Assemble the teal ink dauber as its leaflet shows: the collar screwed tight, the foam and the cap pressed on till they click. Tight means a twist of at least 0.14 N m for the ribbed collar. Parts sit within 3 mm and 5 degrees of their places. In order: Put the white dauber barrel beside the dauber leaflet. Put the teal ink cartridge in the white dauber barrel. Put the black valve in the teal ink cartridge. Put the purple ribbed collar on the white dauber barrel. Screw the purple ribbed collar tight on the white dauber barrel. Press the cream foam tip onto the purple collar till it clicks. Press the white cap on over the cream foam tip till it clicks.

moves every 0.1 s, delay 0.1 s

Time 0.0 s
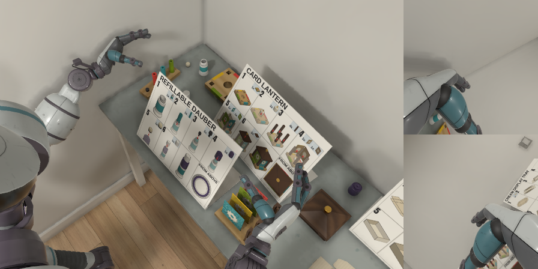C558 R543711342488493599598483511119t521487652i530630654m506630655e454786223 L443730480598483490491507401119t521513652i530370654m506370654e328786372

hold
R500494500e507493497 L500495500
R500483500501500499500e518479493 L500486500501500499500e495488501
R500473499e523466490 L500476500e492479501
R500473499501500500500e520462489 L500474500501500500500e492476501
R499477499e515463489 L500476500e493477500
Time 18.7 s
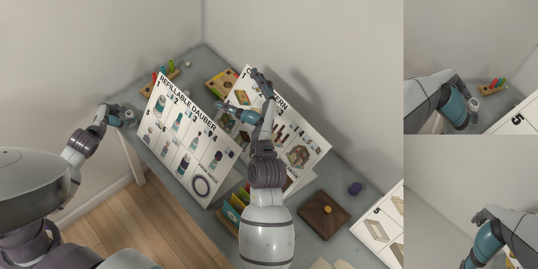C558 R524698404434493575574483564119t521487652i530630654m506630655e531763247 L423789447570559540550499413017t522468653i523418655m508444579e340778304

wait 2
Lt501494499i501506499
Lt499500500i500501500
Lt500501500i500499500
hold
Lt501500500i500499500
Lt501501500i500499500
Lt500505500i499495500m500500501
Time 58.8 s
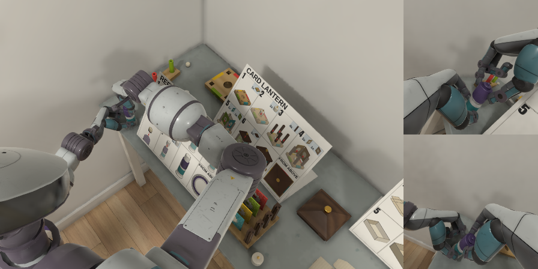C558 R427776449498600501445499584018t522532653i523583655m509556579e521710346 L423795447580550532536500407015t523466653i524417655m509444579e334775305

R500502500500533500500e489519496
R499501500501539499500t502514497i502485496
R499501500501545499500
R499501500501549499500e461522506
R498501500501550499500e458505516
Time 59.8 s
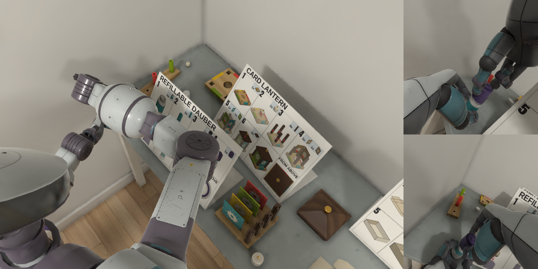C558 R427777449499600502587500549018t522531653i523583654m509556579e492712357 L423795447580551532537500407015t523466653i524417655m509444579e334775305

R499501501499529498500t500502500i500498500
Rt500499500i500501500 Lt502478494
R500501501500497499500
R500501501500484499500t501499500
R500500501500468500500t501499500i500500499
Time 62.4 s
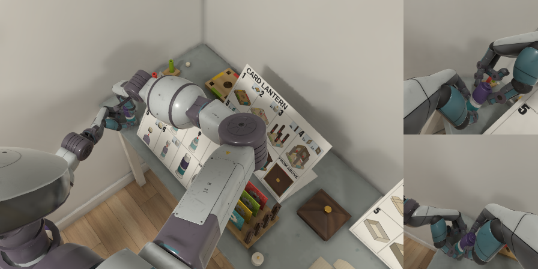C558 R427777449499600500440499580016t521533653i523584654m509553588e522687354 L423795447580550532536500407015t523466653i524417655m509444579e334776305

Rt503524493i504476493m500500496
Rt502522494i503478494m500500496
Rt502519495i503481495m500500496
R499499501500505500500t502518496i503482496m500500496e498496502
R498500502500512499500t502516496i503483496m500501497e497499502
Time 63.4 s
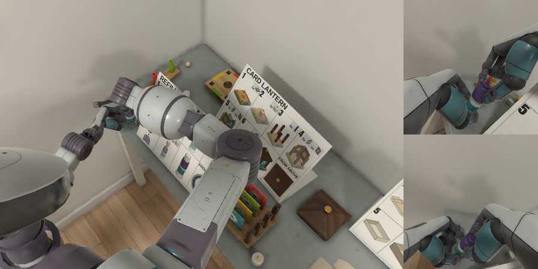C558 R427777449499600499490500600018t521531653i523584655m509556579e519701351 L423795447580551531536500407015t523466653i524417655m509444579e334775305

R498499501501551499500t502513498e458520510 Lt501479494
R498499501501551498500t503515497i502488497
R499499500500551498500e446508515
R499499500500551498500t502513497i501489497e443501516
R499499500500551498500t502512498i501490498e441494516
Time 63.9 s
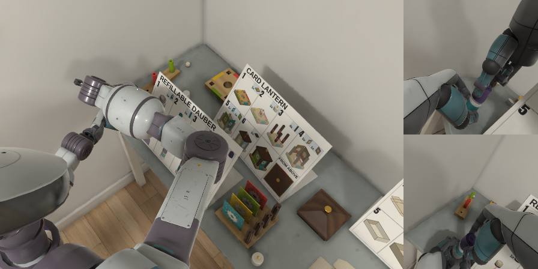C558 R427777450497600501581502559018t521531653i523584655m509556579e493710358 L423795448580550532537500407015t523466653i524417655m509444579e334775305

R498499500500546498500t502508499i501493499e445490514
R498499499499530498500t501502500i501498500
R499499499499513498500t501500500i501500500e482492506
R500500499499498499500t501499500
R501500500500485499500i500500499
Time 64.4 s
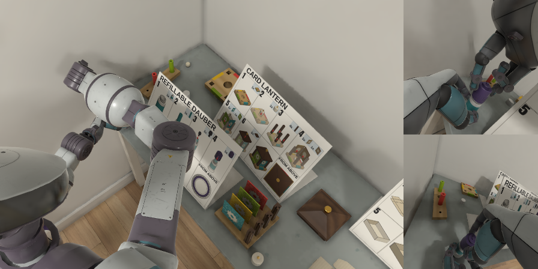C558 R427777449499600501599500517020t521530654i523586655m509556579e478707362 L423795447580550531536500407015t523466653i524417655m509444579e334775305

R501500501500469499500t500499500i499501500
R500500500500457500500t500496500i499504500e548491494
R501500499499452500500t499494499i499505500m500499505e553505486
R501500499499451501500m500500507e552508482
R500500500500452501500t500498500m500500507e550509480
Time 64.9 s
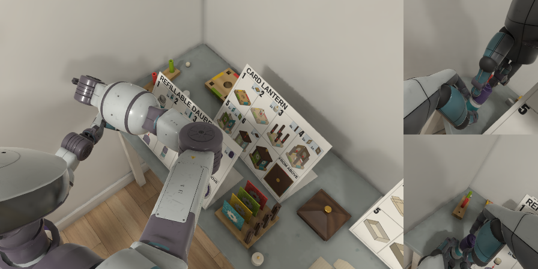C558 R427777449501600500566499575027t521525653i522590655m509555581e495705359 L423795447580550532536500407015t523466653i524417655m509444579e334775305

R500499501500452501500m500500507e545505480
R500502499500452501500m500499506
R501499500500452502500m500499505
R501500500499456502500m500500502e528482493
R500501500499460502500m500500502e518477499
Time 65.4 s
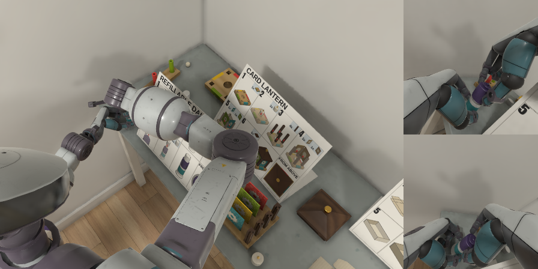C558 R427777449502600500475500597028t521524653i522591655m509554592e519700351 L423795447580550532536500407015t523466653i524417655m509444579e334775305

R500500500500466502500t500503500i500498500e510467506
R501497503500476502500t500506500i500495500
R500498503499485502500
Rt500505500i500495500
Rt500502500i500498500 Lt500480494
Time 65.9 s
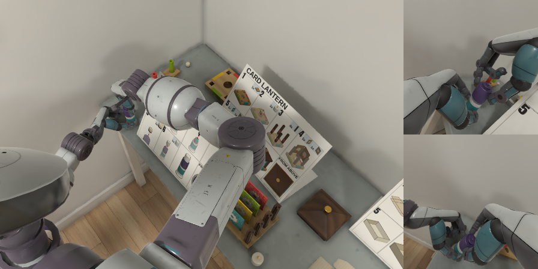C558 R427776450500600501440500580022t521528653i522586655m509554593e521690353 L423795447580550532537500407015t523466653i524417655m509444579e334776305

Rt501511498i501490498m500500498
Rt502522494i503481494m500499496
R500500500500502500500t502523494i503481494
R500500500500508500500t502523494i503480495m500500496
R499500500500517500500t502524493i503479494m500500496e500510497
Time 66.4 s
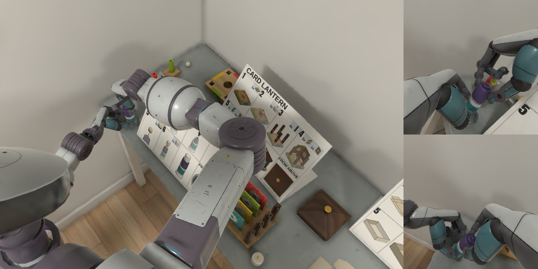C558 R427776450500600500444500583016t521531653i523582654m509554588e521691353 L423795447580550532537500407015t522466653i524417655m509444579e334776305

R499499500501527500500t503523494m500500496e497537490
R500499501501535500500t503521495i503483495m500500496e491549488 Lt501479494i503524492
R500499501501541500500t503518496i502485496m500500496
R499499501501547499500t504516497i502487497m500500496
R498499501501550499500t503514497i501489497m500500497e461520508
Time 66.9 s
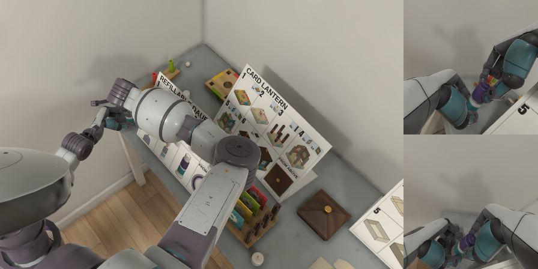C558 R427777450498600500508500600017t520531653i523582654m509554582e515708350 L423795447580551532536500407015t522466653i523417654m509444579e334776305

R498499501501551499500t503512498i501491498m500501498e454512513 Lt501477494i504525492
R499499500500551498500t503511498i501492498m500501498
R499499500500551498500t504510498i501493498m500502498e446497519
R499499500500550498500t504509498m500501499e445487521
R499499501499550498500i500494499e443482520 Lt500478493i504524492
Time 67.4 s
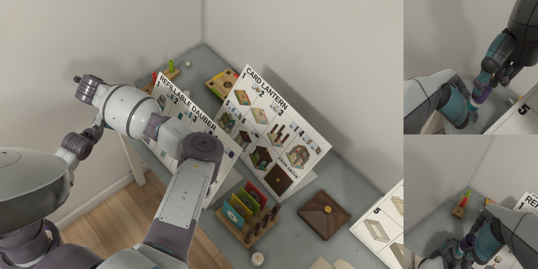C558 R427777449498600501581501559018t520531653i523583654m509556578e495712356 L423795447580550532537500407015t523466653i523417654m509444579e334775305

R499499500499539498500t501504500i500497500
R498499499499522498500t499500500i500499500e472491507 Lt500479494
R500499499500505499500t499499500i500500499
R501499501500492499500t500499500 Lt501477493i504525492
R501500501499477499500t500499500i500501500
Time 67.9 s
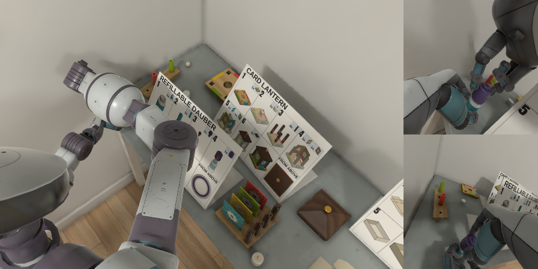C558 R427777449500600501598500522020t520529653i523585654m509556578e480706362 L423795447580550532537500407015t522466653i523417654m509444579e334776305

R500500501499462499500t500498500
R501501499500454500500t500494500i499505501m500499502e552495491
R501500499500451501500t501494500m500499507e554509482
R501500499500451501500t501496500i499504500m500498509e551514478
R500500500500451501500t501500500m500499509e548509479
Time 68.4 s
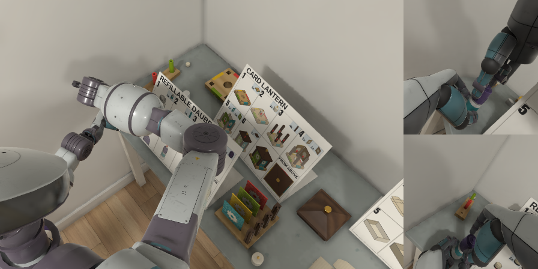C558 R427777450501600500558499581028t521524653i522589655m509554583e498705359 L423795447580550532536500407015t522466653i523417654m509444579e334775305

R500501500500451501500m499500507
R500501501500450501500i500501500e539487488
R501499501500454502500
R501500500499459502500m500501502
R500500500499463502500t500502500i500498500e512467504
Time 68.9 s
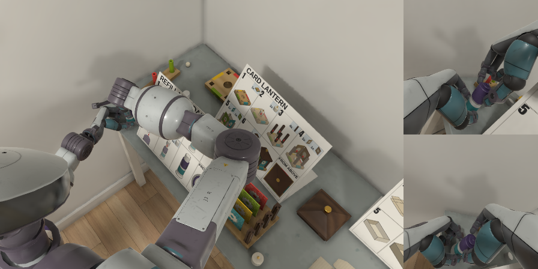C558 R427777450502600501467500594028t521524653i522592655m508554592e520698352 L423795447580551532537500407015t522466653i523417654m509444579e334775305

R501500501500472502500t500506500i500495500e505469506
R501498503500482502500i500495500
R500500501499491502500t500505500i500495500
Rt500503499
Rt501512497i502489497m500500497
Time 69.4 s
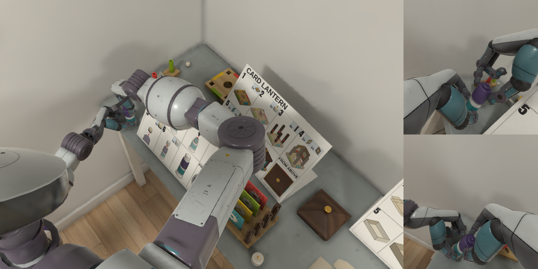C558 R427776450500600501440499580022t521528654i522586655m508555593e521690353 L423795447580550532537500407015t522466653i523417654m509444579e334775305

R500500501500500500500t502523494i503479494m500499496
Rt502526493i504477493m500500496
R500500500500506500500t502528492i504476492m500500496
R500500500499514500500t502527492i504477493m500500496
R499500500500523500500t503525493i503479493m500500496e499527494
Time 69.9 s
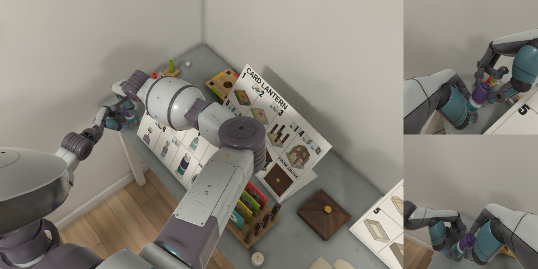C558 R427777450500600500448500586016t521531653i524582654m508555587e521690353 L423795447580550532537500407015t522466653i523417654m509444579e334775305

R499499500501532500500t503523494i502481494m500500496e494550488
R500499500501539500500t503520495i502484495m500500496e486546492
R499499501501544499500t503518495i502485496m500500496
R498499502501548499500t503517496i502487497m500500496
R498499501501550499500t504516496m500501497
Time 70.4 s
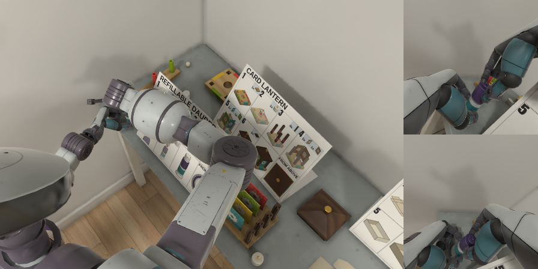C558 R427777450498600500519500598017t520531653i523582654m509555580e512709351 L423795447580550532536500407015t522466653i523417654m509444579e334776305

R499499500500551499500i502488497e450509515
R499499500500551498500t503514497e446500518
R498499501500551498500i502488497e443493519
R498500500500550498500i501489497e442486519
R498499500499545498500t502509498i501493498e447485516
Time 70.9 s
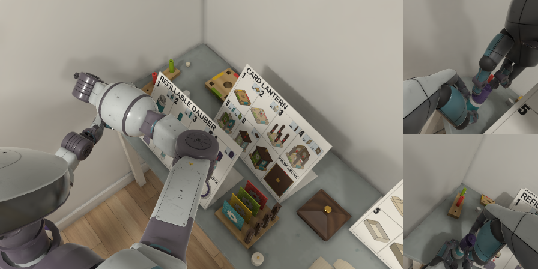C558 R427777449498600501591501542017t520531653i523583654m509556579e486710360 L423795448580550532537500407015t523466653i523417654m509444579e334775305

R499499500499529498500t501502500i500498500
Rt500499500i501500500
R500499500500496499500t501499500i501500500
R501500500500484499500t501499500i500500499
R501500501499468500500t501499500i500501500
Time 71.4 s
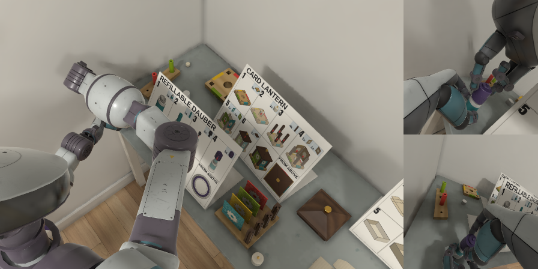C558 R427777449500600501597500524020t520530653i523584654m509556579e479708362 L423795447580550532536500407015t522466653i523417654m509444579e334776305

R500500501499456500500t500496500i499503500e548489494
R501501499499452500500t500495500i499505501m500499505e552500487
R500501499499451501500t500495500i499505500m500500507e552508482
R500501499500451501500t500498500m500500507e550510480
R500500500500451501500m500500508
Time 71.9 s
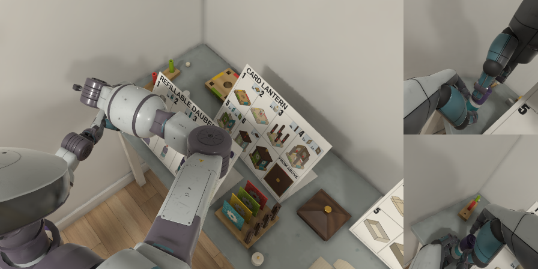C558 R427777450502600500540499591028t521524653i522590654m509555585e506706355 L423795447580550532536500407015t522466653i523417654m509444579e334775305

R500501500499451502500t500501500m500500506e542488486
R501500501499452502500m500499505
R501500500500457502500m500500502
R500500500500461502500m500500502e516473501
R500501501499468502500t500503500i500498500e507469506
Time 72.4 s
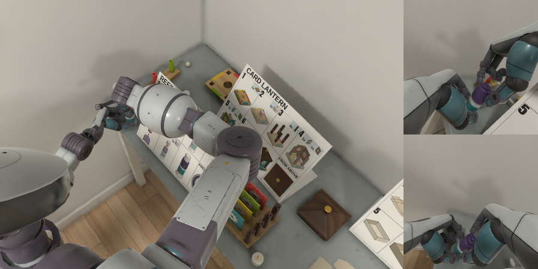C558 R427777449502600501465500594027t521525653i522591654m509554592e519699352 L423795447580550532537500407015t522466653i523417654m509444579e334775305

R501499503499478502500t500505500i500497500
R501499502499488502500
R500500500499495502500t500499500i500497500
Ri500497500
R500500501
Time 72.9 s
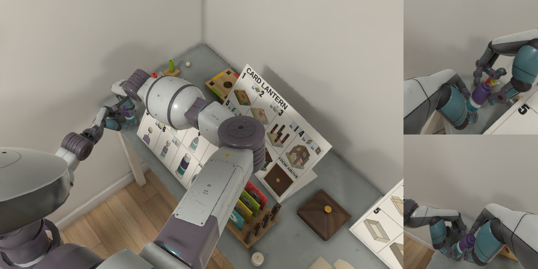C558 R427777450500600501440499580024t521527653i522587654m509554593e521690354 L423795447580550532537500407015t522466653i523417654m509444579e334775305

R500500501500500500500i500497500
Rt500504500i500498500
Rt501514498i501489498m500500497
Rt501500500i500500501m499500500
Rt500505499i500497499
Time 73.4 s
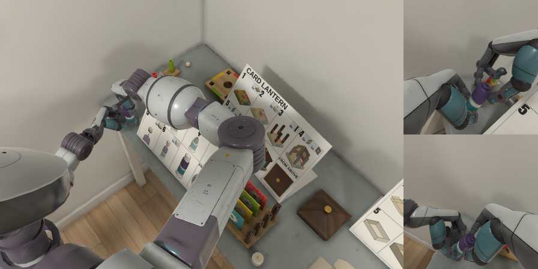C558 R427777450500600501440499580019t521529653i523582654m509554591e521690354 L423795447580550532537500407015t522466653i523417654m509444579e334775305

R500501500500502500500t501517496i502486496m500500498
R500501499500507500500t502529492i504475491m501500496
R499500499500515500500t503529492i504475492
R498500499500526500500t504529492i504474491m500500496e498532491
R499499500501535500500t504527492i504475492m500500496e492551487
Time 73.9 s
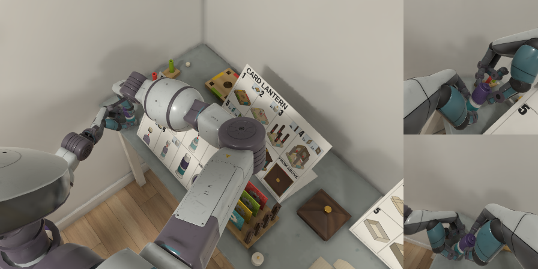C558 R427777450500600500454500589016t520531653i523582654m509554588e521691353 L423795447580550532536500407015t522466653i523417654m509444579e334775305

R500500501501541500500t505524493i504478493m500500496
R499500501501546499500t504522494i503480494m500500496e472528502
R498499501501549499500t504520495i503482495m500500496
R498499500501551499500t503518496i502483496m500500496
R498499500501551498500t503517496i502484496m500501497e449508516
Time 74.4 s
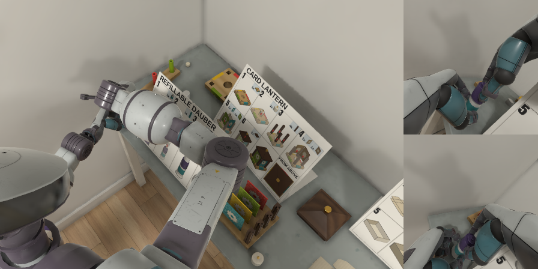C558 R427777449498600500533500594017t520531653i523582654m509555582e511710351 L423795447580550532536500407015t522466653i523417654m509444579e334775305

R498499500500550498500t504516497i502485496m500501498e445500518
R498500501500550499500t504514497i502487497e444490519
R498500501500551499500t504513497i502488497e442482520
R498500500499541498500t502506499i501494499 Li504526491
R498500499499523498500t499500500i500499500e469494507
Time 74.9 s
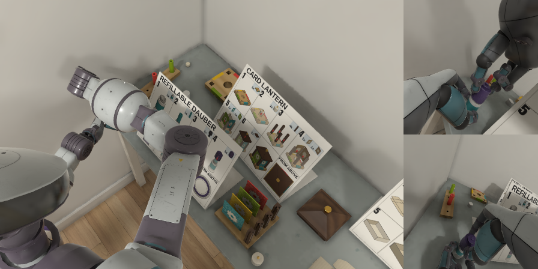C558 R427777449499600502596501530018t521531653i523582654m509556579e485709360 L423795448580550532537500407015t523466653i523417654m509444579e334775305

R499500499499506499500t500499500i500501500
R500500500499493499500
R501500501499479499500t501499500 Lt500476493i504527491
R500500502500464500500i500500499
R500500501500454500500t500495500i499504500m500500501e552494492
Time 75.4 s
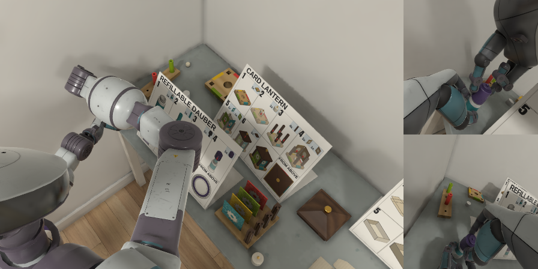C558 R427777449501600501589499546021t520529653i523585654m509556579e487705361 L423795447580550532536500407015t522466653i523417654m509444579e334775305

R501500499499451500500i499507500m500499506e554502486
R501500499499451501500t500496500i499505500m500500507e552511480
R501499501500451501500t501499500m500500507e549507480
R501501500500451501500m500500507
R500500500499451502500m500499506
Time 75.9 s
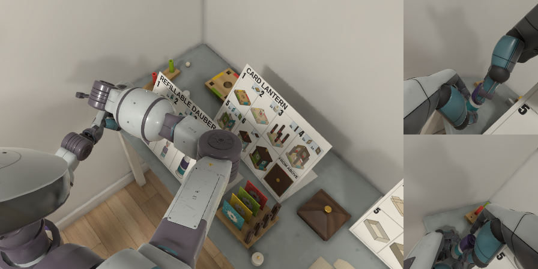C558 R427777449502600501526499597028t521525653i522591654m509555587e507706355 L423795447580550532536500407015t522466653i523417654m509444579e334775305

R500500501499454502500m500500503
R500500501500459502500m500500502
R500500500499463502500e513471502 Lt501477493i504526491
R502499501499472502500t500504500i500497500e506470506
R501498503500481502500i500496500
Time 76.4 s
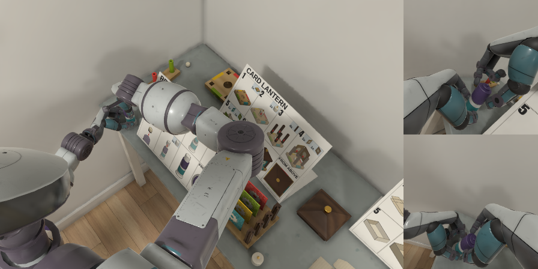C558 R426777449502600501451500587027t521525653i522591654m509554592e520694353 L423795447580550532537500407015t521466653i523417654m509444579e334775305

R501500501499490502500t500504500
R500500501499496501500t500499500i500497500
Ri500497500 Lt501476493
Ri500497500
R500500500t501506499i501496499
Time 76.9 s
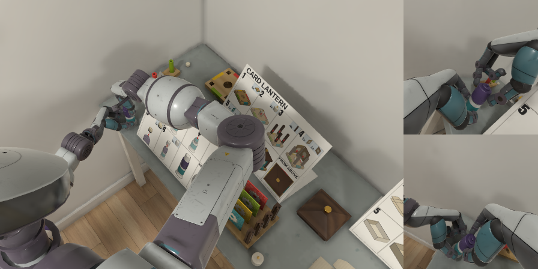C558 R426777450501600501440500580023t521526653i523585654m509554592e521689354 L423795447580550532537500407015t521466653i523418654m509444579e334775305

Rt502518497i502486497m500500497
Rt503529493i504475493m500499496
R500500500500502500500t503532490i505472490m500500496
R500500500500509501500t503532490i505471490m500500496
R500500500500516501500t503530491i504473491m500500496e501510496
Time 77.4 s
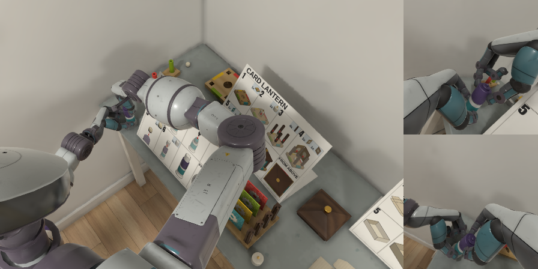C558 R427777450500600501444499583016t521531653i524582654m509554588e521690354 L423795447580550532536500407015t521466653i523417654m509444579e334775305

R499500500500526500500t503528492i503475492m500500496e498535490
R499499501501534500500t503525493i502478493m500500496e492550488
R500500501501540500500t503519495i502483495m500500496
R499499501501546500500t503516496i502486496m500500496
R499499501501549499500t503514497i502488497m500501497e463521508
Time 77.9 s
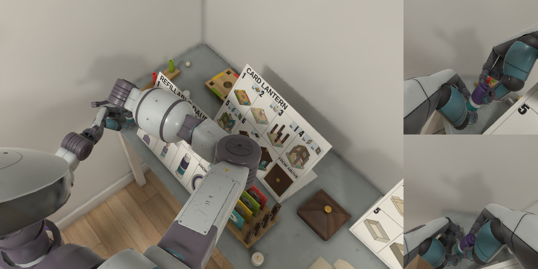C558 R427777449498600500506500600017t521531653i523582654m509554581e516708350 L423795447580551532536500407015t521466653i523417654m509444579e334775305

R498499500500550499500t502513498i502489498
R498499500500551498500t502514497i502488497m500501499e449508515
R499499501500551498500t502515497m500501499e445499518
R498499501500550498500t502513497i501489497e444492519
R498499500499550498500e443482520
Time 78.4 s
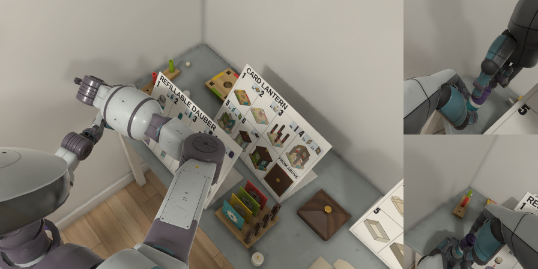C558 R427778449497600501579501562018t521531653i523583654m509556579e496713356 L423795448580550532537500407015t522466653i523417654m509444579e334775305

R499499500499540498500t502506499i501495499e452483515
R499499500500523498500t501500500i501500500
R499499499500506499500t500499500
R500500500499493499500i500500499
R500500501500479499500t501499500i499500500
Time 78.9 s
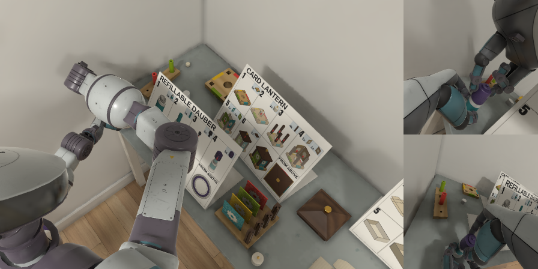C558 R427778449499600501598501521021t520529653i523585655m509556578e479708362 L423795448580550531536500407015t521466653i523417654m509444579e334775305

R500500501500464499500t500499500
R501500500500455500500t500495500i499504500m500499501e551498491
R501500499499452501500t500495500i499505500m500499506e553505485
R501501499499452501500t501497500m500498509e551511480
R501499501500451501500i500503500m500498509e548503481
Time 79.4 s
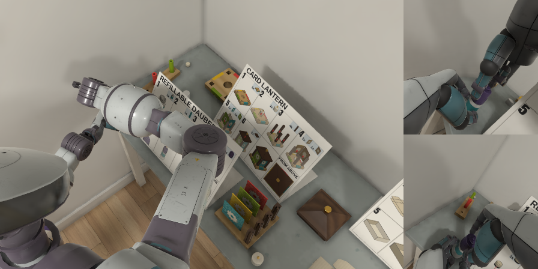C558 R427777449501600500551499586027t521525653i522590655m509554584e503706356 L423795447580550532536500407015t521466653i523417654m509444579e334775305

R500501500500451501500m500500507
R501499500500451501500i500501500m500501505
R501500500500454502500
R501500500500460503500
R500501500499464502500t500501500m500500501e513471503
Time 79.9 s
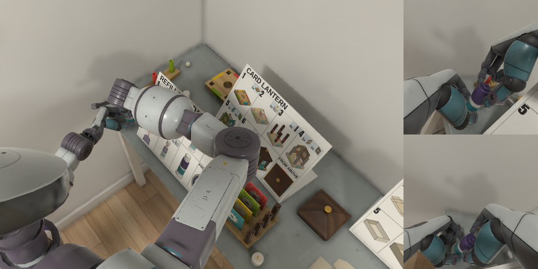C558 R427777449501600501469500595028t521524653i522591654m509554592e520697352 L423795447580550532536500407015t521466653i523418654m509444579e334775305

R501500502499471502500t500505500i500496500e505469507
R500498503500481502500
R501499502500490501500t500504500i501496500
R500500500499496501500t500499500i501496500
Ri501496500
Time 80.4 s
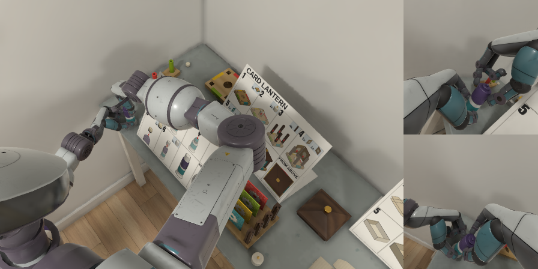C558 R427777450500600501440499580022t522528653i523586655m509554593e521689354 L423795447580550532537500407015t522466653i523417654m509444579e334775305

R500500501t500506499i500496499m500500499
Rt501519496i501485496m500500497
R500500500500501500500t503530492i504475492m500499496
R500500501500506500500t503533490i505471490m500500496
R500500501500512500500i505471490m500500496
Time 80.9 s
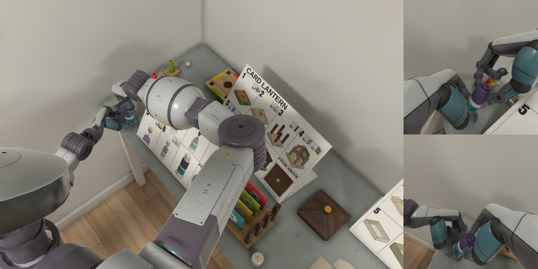C558 R427777450500600501443499582017t521531653i523582654m509554589e521689354 L423795447580550532537500407015t522466653i523417654m509444579e334775305

R499500500500522500500t503531491i504473491m500500496e500525493
R500499501501532500500t504528492i503476492m500500496e495550487
R501499501501539500500t505524493i503480494m500500496
R500499501501545500500t505521495i502484496m500500496e476531500
R499499501501548499500t505518496i502486497m500500496
